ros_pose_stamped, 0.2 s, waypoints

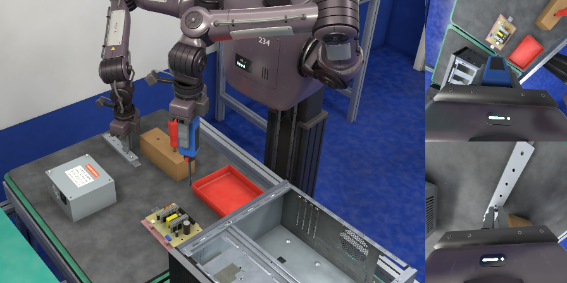R 351 -322 39, 0 0 -100, -93 -37 0, 8. L 468 81 358, 0 0 -100, -93 -38 0, 42. Base. Camera 1229 871 1183, -58 -54 -61, -69 72 2
right_pose: {position: {x: 0.3514, y: -0.3220, z: 0.0386}, orientation: {x: 0.829, y: -0.560, z: 0.000, w: 0.001}}
right_gripper: {position: 0.0078}
left_pose: {position: {x: 0.4678, y: 0.0815, z: 0.3582}, orientation: {x: -0.830, y: 0.558, z: 0.000, w: 0.000}}
left_gripper: {position: 0.0419}
base: {forward: 0.0000, left: 0.0000, turn_left: 0.000}

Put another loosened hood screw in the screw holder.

right_pose: {position: {x: 0.3519, y: -0.3239, z: 0.0229}, orientation: {x: 0.831, y: -0.556, z: 0.000, w: -0.003}}
right_gripper: {position: 0.0000}
left_pose: {position: {x: 0.4673, y: 0.0816, z: 0.3594}, orientation: {x: -0.831, y: 0.557, z: -0.001, w: 0.000}}
left_gripper: {position: 0.0319}
base: {forward: 0.0003, left: 0.0002, turn_left: 0.001}
